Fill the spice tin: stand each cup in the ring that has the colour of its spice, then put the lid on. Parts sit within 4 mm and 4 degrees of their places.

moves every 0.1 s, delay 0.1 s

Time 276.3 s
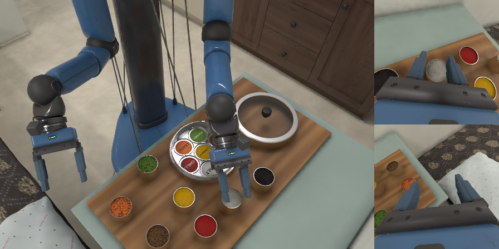C553 R427675336522559422404500472078e431666455 L532688335519557420403500478045e523659461

L499478507
L498489508
L499501506
L500504503
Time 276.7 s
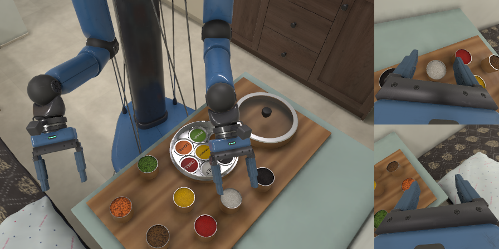C553 R427675336522559422404500472078e431666455 L531682337518557420403500478078e523659463

hold
hold
L500507498
L501513495
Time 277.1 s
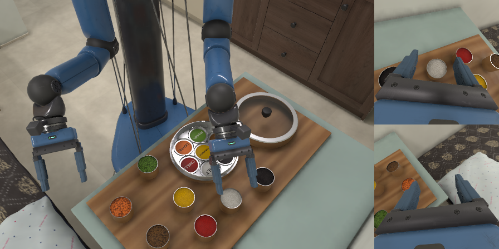C553 R427675336522559422404500472078e431666455 L531683338519557420403500478078e523660464

L501513494
L501512494
L501509496
L501506497500500500467
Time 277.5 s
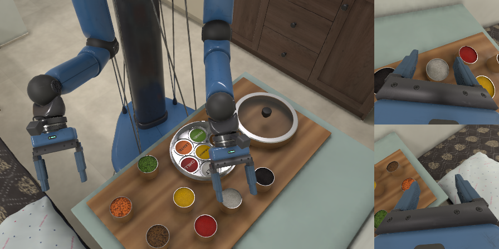C553 R427675336522559422404500472078e431666455 L532689335519557420403500478078e523659462

L500503499
L500502500
hold
L500500500
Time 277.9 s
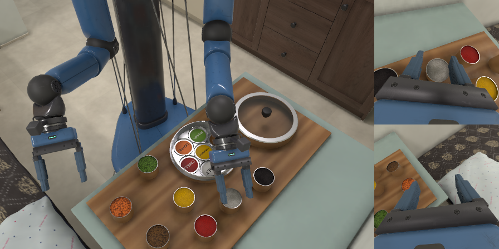C553 R427675336522559422404500472078e431666455 L532691335519557420403500478050e523659461

hold
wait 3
L500492500
L500484501500500500533
L499478504
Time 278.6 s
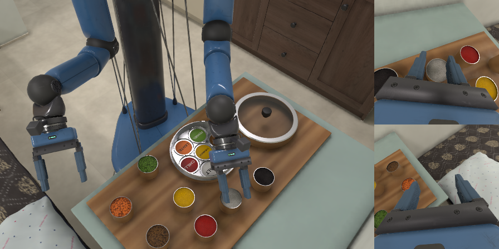C553 R427675336522559422404500472078e431666455 L532689334519557420403500478045e523659461

L498478507
L498489508
L499501507
L500504503
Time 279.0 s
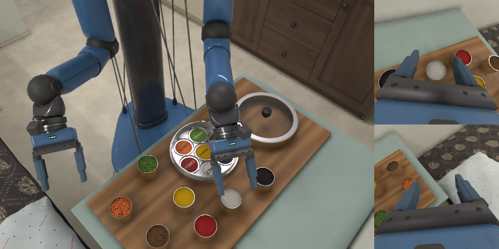C553 R427675336522559422404500472078e431666455 L531682337518557420403500478078e523659463

L500502501
hold
hold
L501506497
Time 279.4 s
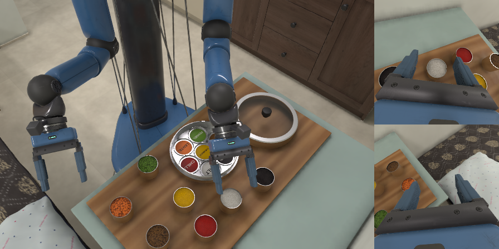C553 R427675336522559422404500472078e431666455 L531683338519557420403500478078e523660464

L501513494
L501514493
L501512494
L501509496
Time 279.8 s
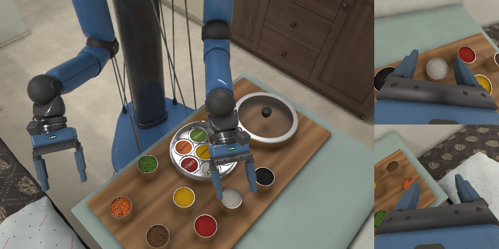C553 R427675336522559422404500472078e431666455 L531687336519557420403500478078e523659462

L501506498500500501467
L500503499
L500502499
hold
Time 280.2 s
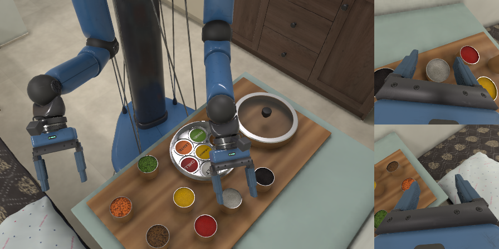C553 R427675336522559422404500472078e431666455 L532690334518558420403500478077e523659461

hold
hold
hold
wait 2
L500492500
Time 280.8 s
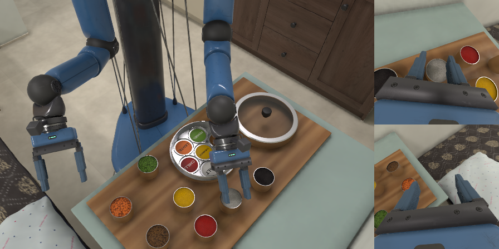C553 R427675336522559422404500472078e431666455 L532691334518558420403500478045e523659461

L500484501500501500533
L499478505
L498478508
L498489508
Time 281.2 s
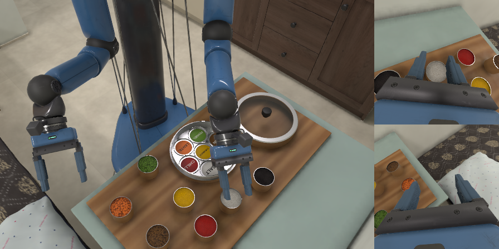C553 R427675336522559422404500472078e431666455 L532685335517558420402500478047e523659462

L499501506
L499505503
L500502501
hold
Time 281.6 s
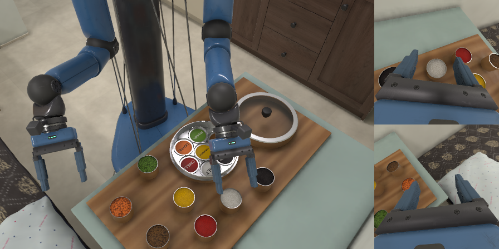C553 R427675336522559422404500472078e431666455 L531683338517558420402500478078e523660464

hold
L500506498
L500512495
L501514493
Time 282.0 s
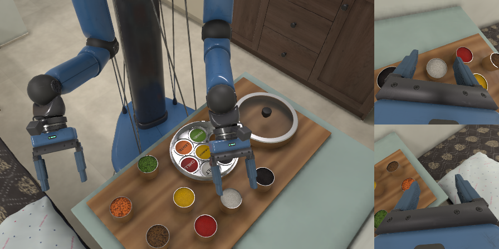C553 R427675336522559422404500472078e431666455 L531685337517558420402500478078e523660464

L502513494
L501509496
L500505498500500499467
L500503499
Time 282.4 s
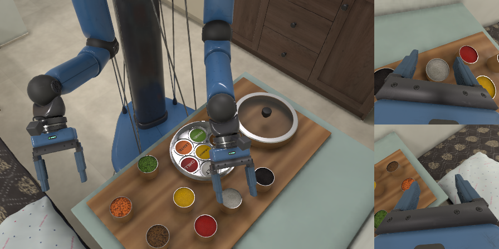C553 R427675336522559422404500472078e431666455 L532690335518558420402500478078e523659462

L500502499
hold
L500500500
hold
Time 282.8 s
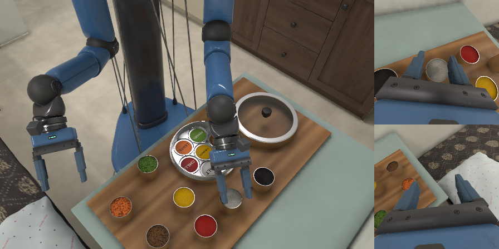C553 R427675336522559422404500472078e431666455 L532690334518558420402500478046e523659461

hold
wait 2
L500492500
L500484501500500500533
L499479504
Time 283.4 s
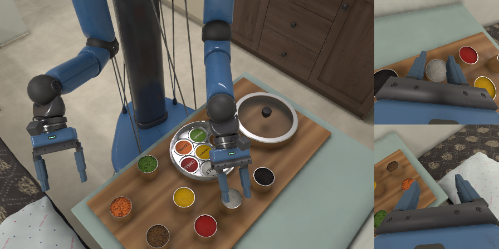C553 R427675336522559422404500472078e431666455 L532688334518558420402500478045e523659461

L499478507
L499489508
L499501507
L499504503
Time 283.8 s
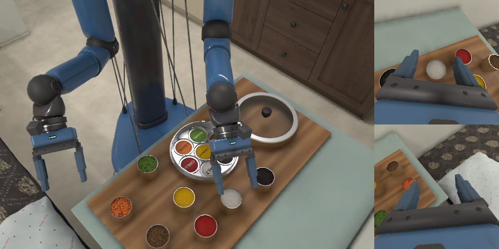C553 R427675336522559422404500472078e431666455 L531682337518558420402500478078e523659463

hold
hold
hold
L501506498
L502513495
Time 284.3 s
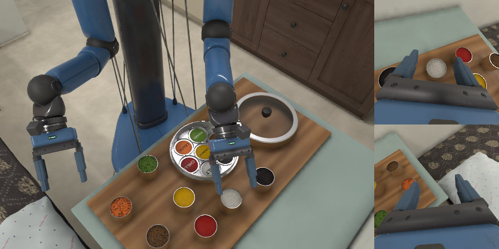C553 R427675336522559422404500472078e431666455 L531683338518558420402500478078e523660464

L502514494
L501512495
L501509496
L500506497500500500467
